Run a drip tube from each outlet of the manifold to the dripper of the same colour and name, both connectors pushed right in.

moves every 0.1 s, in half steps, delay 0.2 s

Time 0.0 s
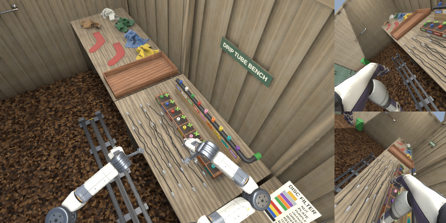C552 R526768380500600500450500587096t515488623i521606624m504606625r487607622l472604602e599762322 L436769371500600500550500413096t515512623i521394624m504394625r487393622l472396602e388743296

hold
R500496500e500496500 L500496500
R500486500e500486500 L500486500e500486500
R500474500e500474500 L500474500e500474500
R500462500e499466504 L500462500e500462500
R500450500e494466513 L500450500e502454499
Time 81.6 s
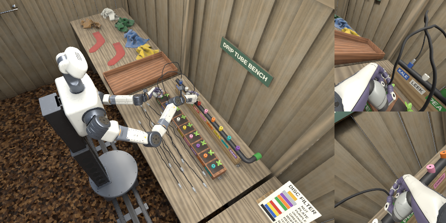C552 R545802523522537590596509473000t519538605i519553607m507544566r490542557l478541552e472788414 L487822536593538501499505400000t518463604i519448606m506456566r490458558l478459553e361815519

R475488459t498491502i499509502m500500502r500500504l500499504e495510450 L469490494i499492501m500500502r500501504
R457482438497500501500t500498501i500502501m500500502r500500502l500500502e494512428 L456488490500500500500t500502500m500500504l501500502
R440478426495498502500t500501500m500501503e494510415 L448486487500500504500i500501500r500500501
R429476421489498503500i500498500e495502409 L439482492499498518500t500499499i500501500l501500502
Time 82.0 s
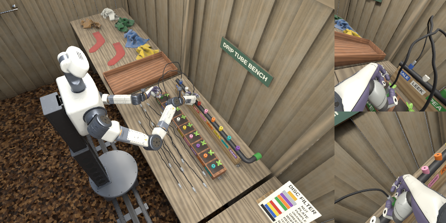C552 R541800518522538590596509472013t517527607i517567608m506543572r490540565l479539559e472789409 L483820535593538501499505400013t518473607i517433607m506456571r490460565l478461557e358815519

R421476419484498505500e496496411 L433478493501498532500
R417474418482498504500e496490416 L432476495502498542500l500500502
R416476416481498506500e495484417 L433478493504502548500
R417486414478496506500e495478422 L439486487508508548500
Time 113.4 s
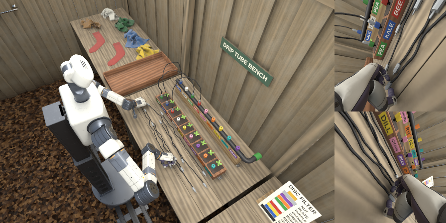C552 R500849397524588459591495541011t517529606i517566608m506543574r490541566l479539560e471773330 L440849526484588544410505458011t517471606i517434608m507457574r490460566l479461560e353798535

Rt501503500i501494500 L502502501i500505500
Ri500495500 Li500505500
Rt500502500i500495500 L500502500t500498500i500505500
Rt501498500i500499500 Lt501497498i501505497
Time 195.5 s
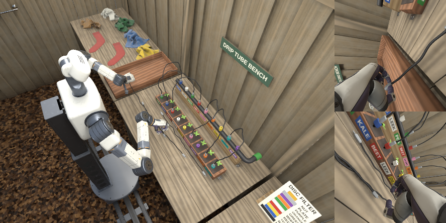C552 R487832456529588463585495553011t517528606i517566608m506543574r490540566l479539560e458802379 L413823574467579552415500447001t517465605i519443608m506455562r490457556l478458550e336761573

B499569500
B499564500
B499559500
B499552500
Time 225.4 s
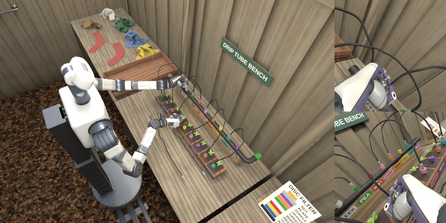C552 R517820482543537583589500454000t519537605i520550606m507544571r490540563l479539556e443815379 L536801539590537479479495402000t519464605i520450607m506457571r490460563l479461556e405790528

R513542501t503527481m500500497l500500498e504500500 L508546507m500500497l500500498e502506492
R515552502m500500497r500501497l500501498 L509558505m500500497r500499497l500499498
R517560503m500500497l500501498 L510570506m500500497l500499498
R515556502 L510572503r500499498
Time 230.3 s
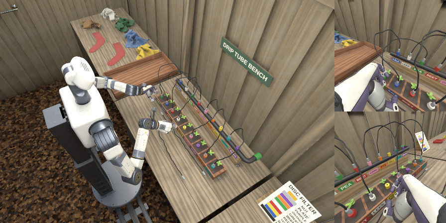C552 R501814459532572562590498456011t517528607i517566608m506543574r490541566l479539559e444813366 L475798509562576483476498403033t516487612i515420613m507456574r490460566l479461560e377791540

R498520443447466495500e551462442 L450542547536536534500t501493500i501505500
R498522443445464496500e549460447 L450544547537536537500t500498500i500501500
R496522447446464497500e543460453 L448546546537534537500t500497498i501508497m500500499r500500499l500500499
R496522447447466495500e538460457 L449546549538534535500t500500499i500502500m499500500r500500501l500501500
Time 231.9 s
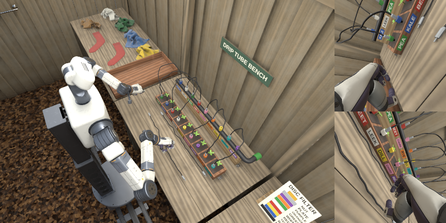C552 R498831417530588464583495555011t517528607i517566608m506543574r490541566l479539559e467789337 L436831545489588546406505468011t517472607i517435608m506456575r490460566l478460560e349764556

hold
B500493500
B500480500
B500464500
B500451499
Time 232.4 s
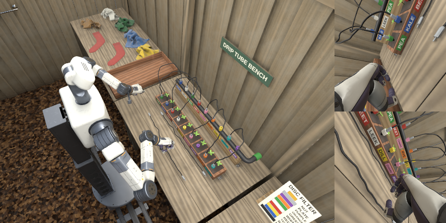C552 R498831416530588463583495555011t517528607i517566608m506543574r490541566l479539559e467789336 L436831544490588545405505468011t517472607i517435608m506456575r490460566l478460560e349764556

B500442499
L503498495502500501500 B501439499
B501439500
B500445500
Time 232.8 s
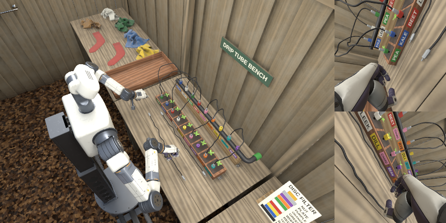C552 R507831400530588463583495555011t517528607i517566608m506543574r490541566l479539559e476789320 L445831528490588546405505468011t517472607i517435608m506456575r490460566l478460560e358764540

B500453500
B500465499
B500478500
hold
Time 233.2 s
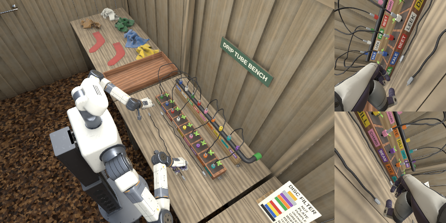C552 R520831379530588464583495555011t517528607i517566608m506543574r490541566l479539559e488789300 L458831507489588546405505468011t517472607i517435608m506456575r490460566l478460560e370765519

hold
hold
hold
hold
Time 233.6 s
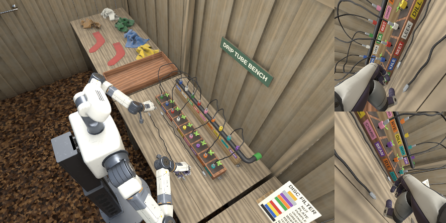C552 R522831374530588464583495555011t517528607i517566608m506543574r490541566l479539559e491789295 L460831502489588546405505468011t517472607i517435608m506456575r490460566l478460560e373765514

hold
hold
hold
R499520502 L498522503500494500500
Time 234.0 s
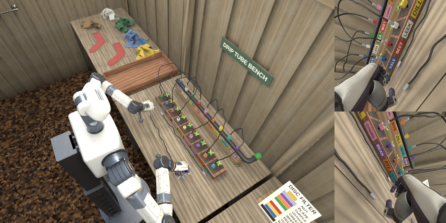C552 R522831374530588464583495555011t517528607i517566608m506543574r490541566l479539559e491789295 L460831503489588546405505468011t517472607i517435608m506456575r490460566l478460560e373765514

R501542503500502500500 L498542503500488500500
R502556501 L499556502500484500500
R502558504 L498558503500482500500
R501552503 L498554503500486500500
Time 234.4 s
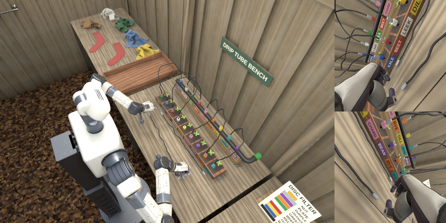C552 R522835375530588463584495555011t517528607i517566608m506543574r490541566l479539559e490790295 L460835503488588545407505464011t517472607i517435608m506456575r490460566l478460560e374767513

R501544503500502500500 L497544501500492500500
R500536500 L498536499
R501526498 L500526500
R500514500 L500514500
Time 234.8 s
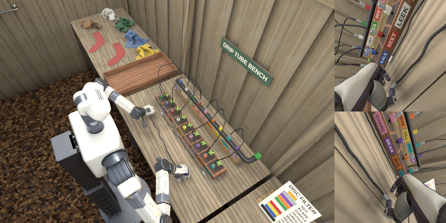C552 R522845375529588463584495554011t517528607i517566608m506543574r490541566l479539559e487793297 L459846504483588544411505455011t517472607i517435608m506456575r490460566l478460560e377774510

hold
Rt501500500
hold
Rt502504500i501495500 L502502501t501496501i501505500
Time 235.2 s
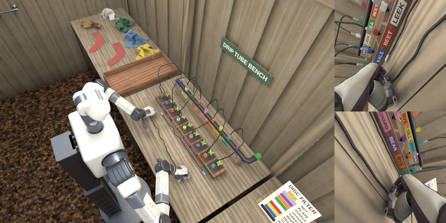C552 R522849375529588463584495554011t516529606i517566608m506543574r490541566l479539559e486794297 L459849503483588544411505455010t517471606i517435608m506456575r490460566l478460560e377776510

R501502498
Ri500495500 L501502503i501505500
Ri500495500 Lt501497500i500505500
R499502502t500502501i500495500 Li500505500
R500502500i501495500 Li500505500
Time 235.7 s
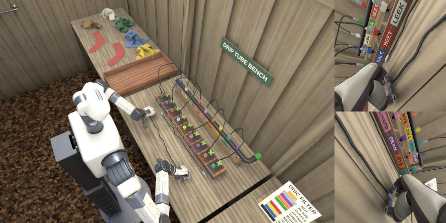C552 R523849375529588463584495554005t517532606i518561608m506543574r490541566l479539559e486794297 L459849503483588544411505455005t517468606i518440608m506456575r490460566l478460560e377776510

Rt500503500i501495500 Lt501497498i501505497m500500499
Rt501504498i501495497 Lt502486492i503514491m500500497r500500497l501500498
Rt502515491i503486490m500500497r500500498l500500498 Lt503476484i505521483
Rt504524483i505478482r500500497 Lt504474482i506523481m500500497r500500497l501500497
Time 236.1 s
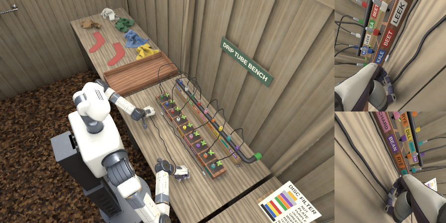C552 R523849375529588463584494553002t517534607i519558608m506543574r490541566l479539559e486794297 L459849504483588544411505455002t517467606i518443607m506456574r490460566l478460560e377776510

Rt504526482i506476481m500500497l501500497 Lt504473481i506525480m500500497r500500497
Rt504526482i506475480m500500497r500500497 Lm500500497r500500497l500500498
R500502500t503523486i505477483m500500497r500500497l501501498 Lm500500497r500500497l500500498
Rt503520488i505478485m500500497l501501498 Li506526479m500500497r500500497l500500498
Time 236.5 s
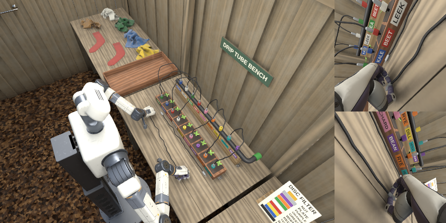C552 R523849375529588463584495553000t518536604i519557607m506543571r490540563l479539557e486794297 L459849504483588544411505455001t517465606i519442608m506456570r490460562l479460556e377776510

R500498500t504521487i505477484m500500497r500500497l500500498 L499498502
R499480502t504523485i505476482m500500497l500500498e510492499 L500480500m500500497r500499497l500499498
R501458503502500501500m500500497r500501497l500500498 L504458498t504475483i506525481m500500497l500499498
R510434503509500500500t503519488i504479485m500500497r500501497l500501498 L510434490495498493500t503479486i504522484r500499498l500499498
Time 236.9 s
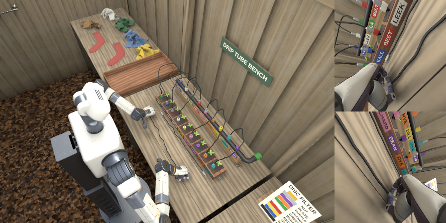C552 R522848375529588463584495554000t517536605i519557608m506544567r490540559l479540554e486794297 L459849504483588544411505455001t517465606i519442608m506456566r490460559l479460554e377776510

R517420503520502502500t503515492i504483489m500500497l500501498 L517422482488498484500t503483490i504518488m500500497r500499498l500499498e493468517
R530414503535504504500t502511495i502486492r500501498l500501498 L530414471478498474500t502487492i503514491l500499498e490464517
R539418504546504508500m500501498 L542416462470496464500m500499498r499499499e489470512
R541426505553504507500t502513494i503485491m500502499r499501499l500501499 L547424458466494458500r499498500
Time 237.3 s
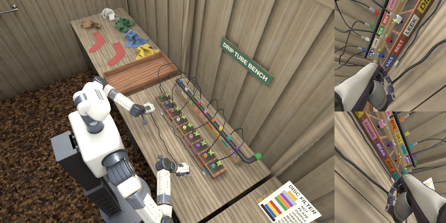C552 R524835376528592472585491552000t517536605i518557608m506544563r490541556l478541552e489790294 L462835501489592539412509454001t517465607i518443609m506456563r490459556l478459551e376771512

R535436508553506507500t502511494i501487491r499502500 L542436457466492458500
R526448510553508507500m500501501 L539448460466492458500i503515491m500500501
R524454514554510505500t503512494m500500501r500501500 L539454460467492456500t502488494i503513492
R519460515554510505500t503513493i501486490e484468468 L537460459467490456500t502487493i503514490
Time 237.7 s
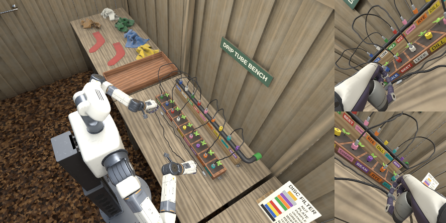C552 R532820379522597506588477543001t517535605i520557608m506545562r490543556l478542550e491777283 L472820491516597516419522446001t517465606i518443608m506455561r490457556l478458550e373767514

R518464517553512504500t503512494i500487491e483480474 L537464459469488457500t502488494i503513491
R514466520552514506500e476502486 L538466457468486459500
R509468526553516507500e468528496 L540466454466486458500
R502468529552516509500e460546505 L538468453466484458500
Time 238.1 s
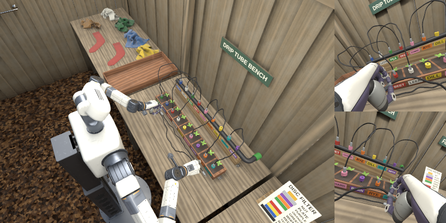C552 R536812383520589540591468525001t517535605i520557608m506545562r490543556l478542550e488770276 L481811482545589497432532434001t517465606i519443608m506455562r490457556l478458550e372769512

R499470530551518508500t503513493i502486490e454560516 L536470453467482461500
R493472533548520509500t502512494i501487491e445576529 L533470454468480463500
R487476534543520508500e440584542 L529474457469480466500
R484478532537518507500i502487492e444578546 L522478464473480471500
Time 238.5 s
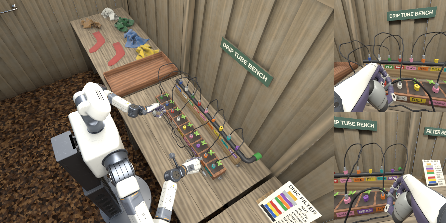C552 R536804390522570568595469502001t518535605i519557608m506545562r490543556l478542550e480778277 L490804472569570485450531419001t517465606i518443608m506455562r490457556l478458550e374780506

R484482528528516507500e453562542 L516484472481484478500
R490490517516510504500e473536528 L509490484489492487500
R496496507506504501500
L500500500500500500500
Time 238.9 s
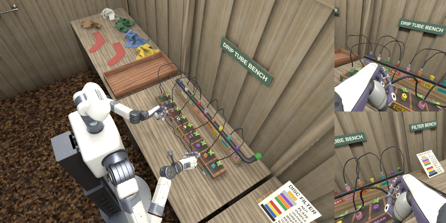C552 R534799397528554580596476483001t518535605i521557608m506545562r490543556l478542550e469794285 L495799465583553484466524409001t518465606i518443608m506455562r490457556l478458550e378793496

hold
hold
Rt503512495i501487491
hold
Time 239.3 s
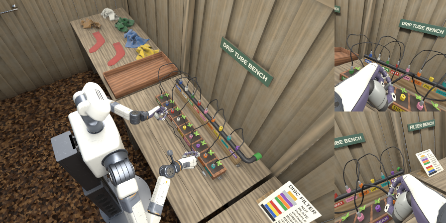C552 R534799397528553580595476482001t518535605i521557608m506545562r490543556l478542550e468796287 L495799465583553484467524409001t518465606i518443608m506455562r490457556l478458550e378794495

hold
L503502499
hold
L501500498
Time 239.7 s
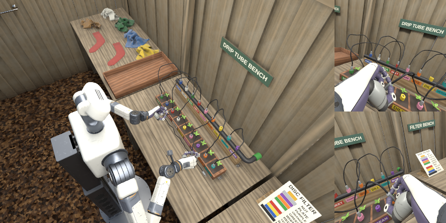C552 R534799397528553580595476482001t519535606i518556608m506545562r490543556l478542550e468796287 L495799465583553484467524409001t518465606i518443608m506455562r490457556l478458550e378794495

hold
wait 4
R508474509502502504500 L505504498497498498500
R518444522503506506500 L514508496495496497500t501488495i503514491
R526418531504512509500t501514493i503486491e567514556 L519510495491494495500e518518485
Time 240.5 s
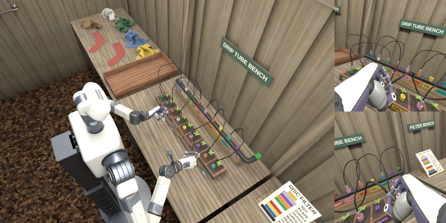C552 R534799397528553580595476482001t519535606i518556608m506545562r490543556l478542550e468796287 L495799464583553484467524409001t518465606i518443608m506455562r490457556l478458550e379794495

R529412535505514512500t501512494i503487492e576516573 L520510493492494493500e519518483
R530406536505512512500e581512587 L521510491492492493500
R531404538507512511500e581506601 L521512491490492494500
R538406542508510509500t501514493i503486491e579498604 L524512490488492493500
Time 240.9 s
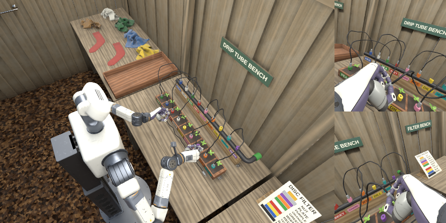C552 R538785403531552580595483475001t519535606i519556608m506545562r490543556l478542550e479798297 L499801463586549484471521407001t517465606i519444608m506455562r490457556l478458550e381797492

R547412547509510508500e574488604 L526514491488492493500
R554424551510506503500t501512494i503487492 L527514492489492491500
R561434555513504498500 L527514492489492491500
R566446558515502497500t501514493i503486491 L526514490489490491500
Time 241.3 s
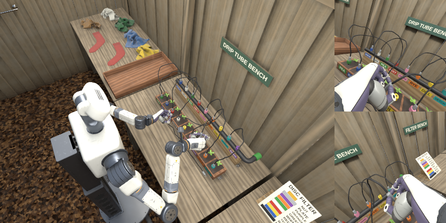C552 R546765411533550580594491467001t519535606i519556608m506545562r490543556l478542550e496798318 L503803461589544486477514404001t517465606i519444608m506455562r490457556l478458550e386802486

R571456561516500495500t501517491i504484489e531480563 L527514488488490493500
R574478567517500494500t502519489i505481487e521484556 L529514489488492493500
R576502573516500493500t502522487i505479484 L533516491491492492500
R571530574515500494500t503524484i506477481 L537518491493494492500
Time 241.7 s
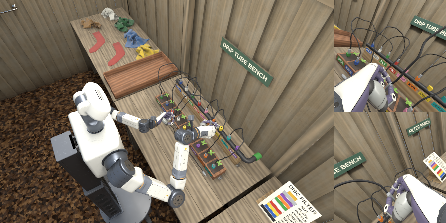C552 R560753424535542584593493465001t519535606i519556608m506545562r490543556l478542550e505794334 L509806459592537488484507401001t517466606i519444608m506455562r490457556l478458550e390807479

R562552569513498493500t503526482i506475479 L541518493496498491500
R552572562512500495500e480516535 L539518497498500492500e527504488
R544584552509500496500 L533518498499500493500e525502493
R532598537506500497500t503527481i506474479 L527522501498500495500
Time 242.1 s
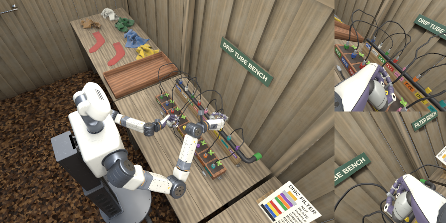C552 R574757439535531588593493465000t519536606i519557608m506545562r490543556l478542550e505793345 L517809458595531490489503401001t517466606i519444608m506455562r490457556l478458550e396810472

R519608520504500498500 L523524504
R508612507 L518522505
R503606502e461528501 L513520505
R506594501t503525482i506474480e470520504 L510518506
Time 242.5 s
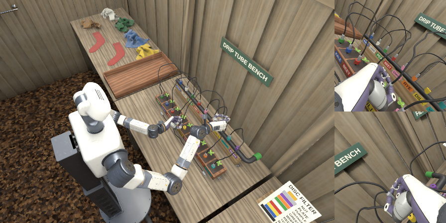C552 R582775447536527590593493465000t519536606i519557608m506545563r490543556l478542550e499798350 L523813458596527490489502401001t517466606i519444608m506455562r490457556l478458550e400810471

R510582503t502522486i505477484m500500499r500500499e476514510 L509518505
R510560506t501518489i504481487m500501498r500501498l500501499 L507516504
R509542505t500514492i503484491 L505512503
R505522503t501513492i503485491r499500500 L503506502
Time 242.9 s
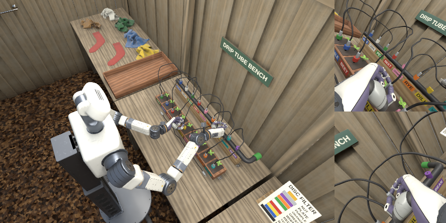C552 R583795448536526590593493465000t519536606i518557608m506545562r490543555l478542550e493803351 L526817459596527490489502401001t517466606i519444608m506455562r490457556l478458550e401810470

R502508501m500499501r500500501l500499501
hold
hold
hold
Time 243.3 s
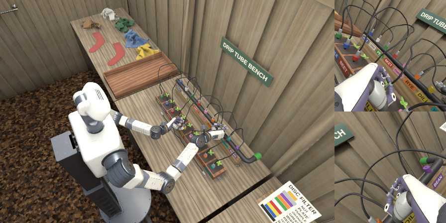C552 R584801449536526590593493465001t518536606i519557609m506546561r490544555l478543550e491803353 L527819459596527490489502401001t517466606i519444608m506455562r490457556l478458550e402810470

hold
R501498498
hold
hold
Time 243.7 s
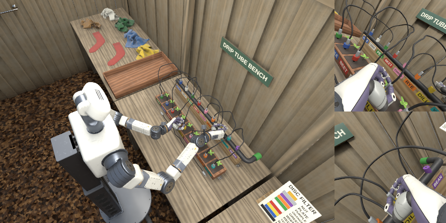C552 R584801449536526590593493465000t518536606i519557609m506545562r490544555l477542550e491803353 L527819459596527490489502401001t517466606i519444608m506455562r490457556l478458550e402810470

hold
hold
hold
hold
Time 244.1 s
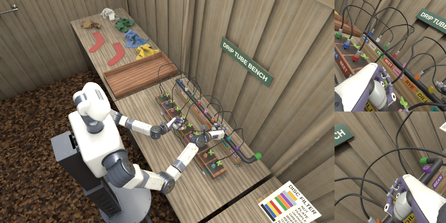C552 R584800449536526590593493465000t518536606i519557609m506545562r490544555l477542550e491803353 L527819459596527490489502401001t517466606i519444608m506455562r490457556l478458550e402810470

hold
R504504500505500503500 L502504505497500501500
R510510499509500508500 L505508512495500504500
R512512500508500507500 L507510513495500504500
R511510501 L506510510
R508508502 L506508506
R507508504 L507506504e501504489
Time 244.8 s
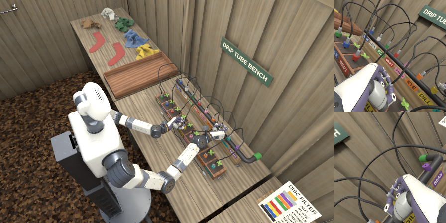C552 R586802449535523591593498464000t518536606i519557609m506545562r490544555l477542550e491803353 L527820461595529489489500401001t517466606i519444608m506455562r490457556l478458550e402810470

R504506505 L506506501e499508481
R502506504 L503506502e496508482
R502510501 L500508500
R500514500t501515492i503484490m500500501r500499500l501500500 L498512499
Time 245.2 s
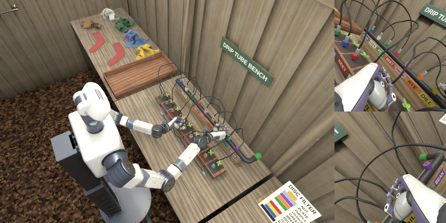C552 R587803449535523591593498465000t518536606i519557609m506545562r490544555l477542550e491802355 L529822462595529489488499401001t517466606i519444608m506455562r490457556l478458550e403811468

R497518501t501518490i504481488 L500516500
R497522501t501521487i504479485 L501520498t501485493i503516488l500500501
R499524502t502523485i505477483 L502522497t501482491i504518486
R499528502t503525482i506475480 L502524497t502480489i505520483
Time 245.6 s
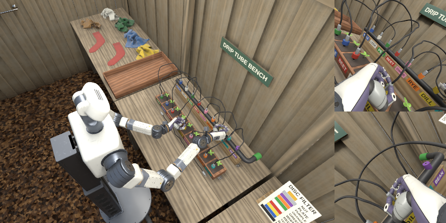C552 R587804449535523591593497464000t519536606i519557608m506545562r490543555l478542550e491803356 L528823462595528489489499401001t518466606i519444608m506455562r490457556l478458550e402811467

Rt503527480i506473477 L501520498t502478487i505523481
Lt503475484i506524478
Li506525477
hold
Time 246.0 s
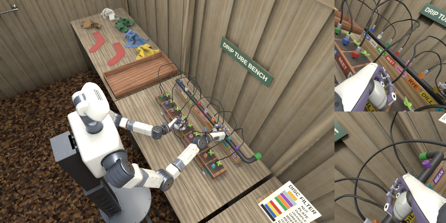C552 R587805450535522591593497465000t519537605i519557608m506545563r490543555l478542550e490803357 L529824462595528489489500401001t518465606i519444608m506455562r490457556l478458551e402812466

R502522501 Lt503475484
hold
hold
hold
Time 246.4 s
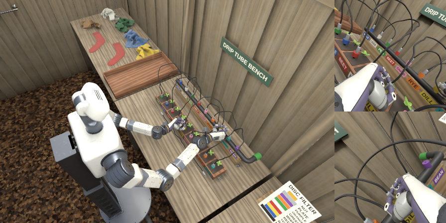C552 R587805450535522591593497465000t519537605i519557608m506545563r490543555l478542550e490803357 L529824462595528489489500401000t518465606i519443608m506455562r490457556l478458551e402812466

hold
R503512499t503525482i506474479r500500501l500500501 L499508502t501484491i503518487
R504502498t501516490i504482488m500499504r500500503l501498502 L498498503t500497499i500504499
R504500498t499503498i500497496m500499506r500498508l501497505 L499496502t500502500i500498500
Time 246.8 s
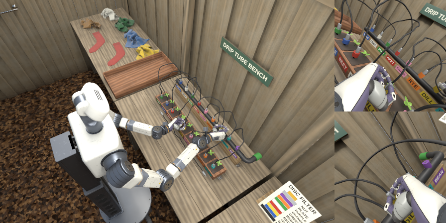C552 R587805450535523591593497465000t519537605i519557608m506545563r490543556l478542550e490803357 L529824462595528489489500401000t518465606i519443608m506455562r490457556l478458551e402812466

R503496499499500502500t499495501i500504499m500498508r500498505l500499506 L501492503t500504501i499496500
R503484499494500503500i500505499m500500505l500499504e522488485 L503486502500500504500
R506472501488500505500t499496501i500504500r500500502e536478481 L507480504502500508500t500502500i500498500
R506470501483500506500m500500502l500500502e539474483 L505478503502500513500t500500499i500498500m500500502r500501501l500501501
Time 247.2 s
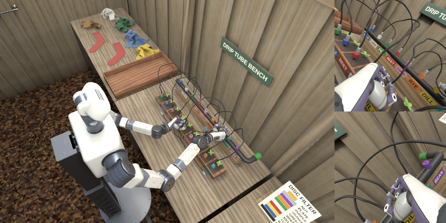C552 R587804449535524590593498465003t518534606i518560608m506543570r490541562l478540556e491803355 L528823462595529489488499401005t518468607i519440608m506455562r490457556l478458551e402812466

R502476501480500507500t499498500i499500500m500500502r500500502l501500502e535476487 L502480501502500513500t500499499m500501506r500500503l500500503
Rt499500500m500500503r500500502e520484493 L498488499t500499500m500502507r500502506l501501504
R497494501495500502500t500501500i500499500l501500501 Lm500501507r500501503l502503504
Rl500500501 Lm500500506r500503504l501502505
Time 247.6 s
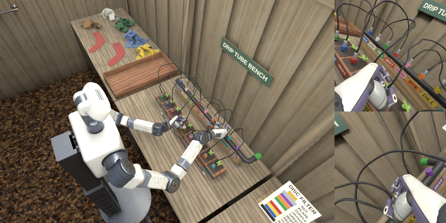C552 R588799449534536587593498464007t517531606i518562608m506543572r490541564l479539558e498798352 L529819462592537489489500401006t518468606i518438608m506456566r490457558l477459553e404811468

Rr500499501 Lr500501505
L502500501
Lr500500502l500500502
R500502500 Lm500500501r500500501
